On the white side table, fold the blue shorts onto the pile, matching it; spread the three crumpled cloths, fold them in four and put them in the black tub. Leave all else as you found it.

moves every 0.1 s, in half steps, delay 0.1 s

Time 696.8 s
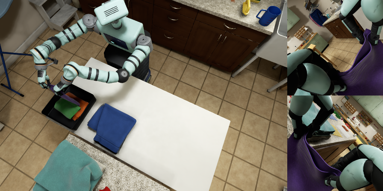C568 R354732352504596474489474404000t513533604i518543605m503540605e341739443 L375732341477597487568525569000t513469605i518459605m503462605e468727374

R488520469490502503500 L489520471490500507500
R488520469488502501500 L489520471492500506500
R487522472491502501500 L489522471493498507500
R487522472491502501500 L489522471493498507500
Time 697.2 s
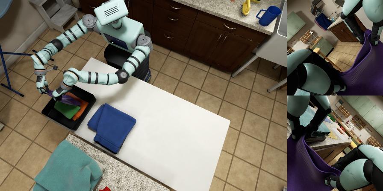C568 R351737344503594467488467406000t513533604i518543605m503540605e343744442 L372737334473594481566533567000t513469605i518459605m503462605e467731374

R487522472490500503500 L490522473493498507500
R488524474490500503500 L490522473491498509500
R488522474490502500500 L490522473493500507500
R490520473491502501500 L491524474495500506500
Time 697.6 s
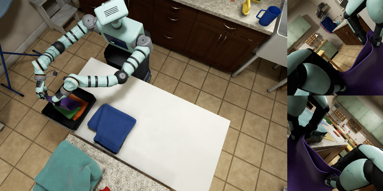C568 R347743337502592460488461409000t513533604i518543605m503540605e345748440 L368743327468592476564540566000t513469605i518459605m503462605e465734375

R490522475491502501500 L492522476492498506500
R488522477491502501500 L492522476492498506500
R491520477494500502500 L491520477495500506500
R492520479494500502500 L492520479495500506500
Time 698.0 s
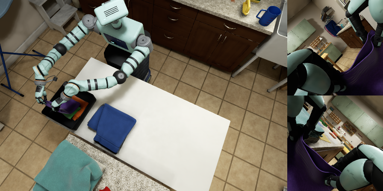C568 R344748331501589455487455411000t513533604i518543605m503540605e347750438 L365748321464589472562545565000t513469605i518458605m503462605e462736377

R493520480494502502500 L493518480494498505500
R492518481494502502500 L494518482495498504500
R493514483494500502500 L494516485496500505500
R494514485494500502500 L496516488496500505500
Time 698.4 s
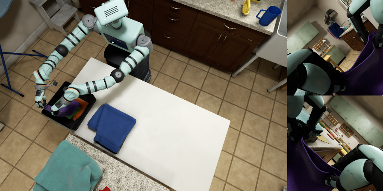C568 R341754326499587451487451414000t513533604i518543605m503540605e350751437 L362754315461586469559550563000t513469605i518458605m503462605e458736381

R495514486496502501500 L497514490495498504500
R497512490496502501500 L500512490495498504500
R499506496
hold
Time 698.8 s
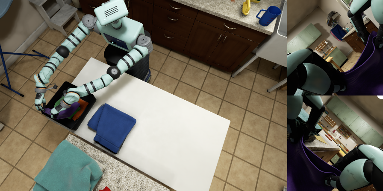C568 R340757323499586448487449415000t513533604i518543605m503540605e351752435 L361757312459585466558553562000t513469605i518458605m503462605e452734386

hold
hold
hold
R504502505 L507506507
R505510506497502500500 L509514509498502501500
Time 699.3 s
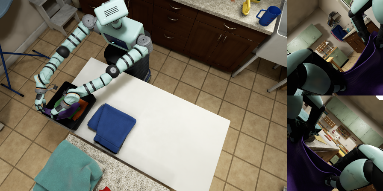C568 R340757323499586448487449415000t513533604i518543605m503540605e351752435 L361757312459585466558553562000t513469605i518458605m503462605e451734386

R506516508 L510516510498504501500
R509516509498502501500 L513516511
R510516510498504501500 L513516511498504501500
R511516515497504500500 L511518515500504503500
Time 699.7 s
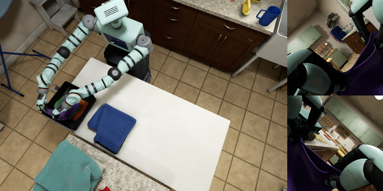C568 R341761324497585447485447416000t513533604i518543605m503540605e350757438 L361761313458584466559554561000t513469605i518458605m503462605e456740382

R510516517497504500500 L512516516500504503500
R510516517497504502500 L513514518498504501500
R513512518 L514512519500504500500
R514508519498502501500 L514510522500504500500
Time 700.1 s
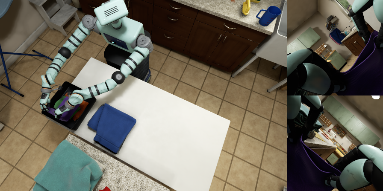C568 R343766327495584445483445418000t513533604i518543605m503540605e349763441 L363766316456584467560555558000t513469605i518458605m503462605e462746378

R515506524499504498500 L516508525498504501500e528518484
R516506528 L518506529500504503500
R518506529498502501500 L519506530
R517506527498502501500 L518506529500502500500
